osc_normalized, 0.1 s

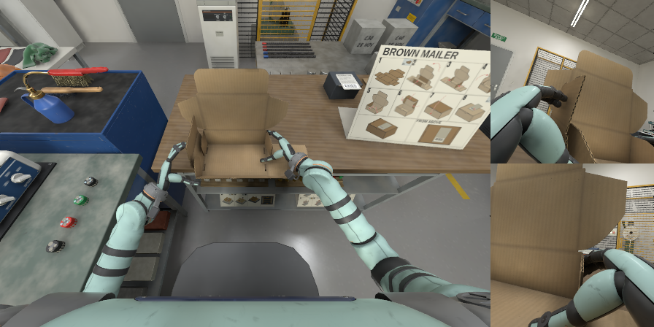R 492 -70 886, 31 77 -56, 88 -2 47, 81, tips 25 -6 104, 16 99 98, 3 88 105. L 393 153 938, 39 -90 -18, -81 -24 -53, 81, tips 13 21 97, 18 -100 98, 3 -101 98. Base. Head 0 50. Camera 130 0 1354, 54 0 -84, 0 -100 0

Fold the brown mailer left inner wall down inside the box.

[0.000, -0.002, 0.000, 0.000, 0.000, 0.000, -1.00, 0.000, 0.000, 0.000, 0.000, 0.000, 0.000, 0.000, 0.000, 0.000, 0.025, -0.010, 0.010, 0.010, -0.006, -0.018, -1.00, -0.001, -0.014, 0.006, 0.000, 0.012, 0.007, 0.000, 0.011, 0.006, 0.000, 0.000, 0.000, 0.000, 0.000]
